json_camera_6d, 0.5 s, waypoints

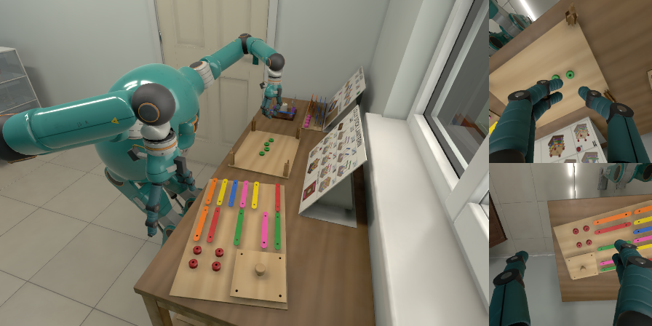R -162 92 587, -3 82 57, 31 -53 78, 126, tips 0 -75 146, 12 74 147, -12 74 147. L 127 -230 1241, -2 82 57, 79 -34 52, 23, tips 0 21 146, 12 -19 146, -12 -20 147. Base. Camera 666, 3 -82 -57
{"right": {"position": [-0.162, 0.092, 0.587], "rotation": [-0.949, -0.200, 0.244, 0.315, -0.534, 0.785], "gripper": 0.126, "thumb": [0.000, -0.075, 0.146], "index": [0.012, 0.074, 0.147], "middle": [-0.012, 0.074, 0.147]}, "left": {"position": [0.127, -0.230, 1.241], "rotation": [-0.616, -0.462, 0.639, 0.788, -0.337, 0.516], "gripper": 0.023, "thumb": [0.000, 0.021, 0.146], "index": [0.012, -0.019, 0.146], "middle": [-0.012, -0.020, 0.147]}, "base": [0.000, 0.000, 0.000]}

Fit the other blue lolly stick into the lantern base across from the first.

{"right": {"position": [-0.162, 0.093, 0.587], "rotation": [-0.949, -0.200, 0.244, 0.315, -0.535, 0.784], "gripper": 0.126, "thumb": [0.000, -0.075, 0.146], "index": [0.012, 0.074, 0.147], "middle": [-0.012, 0.074, 0.147]}, "left": {"position": [0.061, -0.127, 1.088], "rotation": [-0.278, -0.552, 0.786, 0.960, -0.139, 0.242], "gripper": 0.023, "thumb": [0.000, 0.020, 0.145], "index": [0.012, -0.019, 0.146], "middle": [-0.012, -0.020, 0.147]}, "base": [0.000, 0.000, 0.000]}
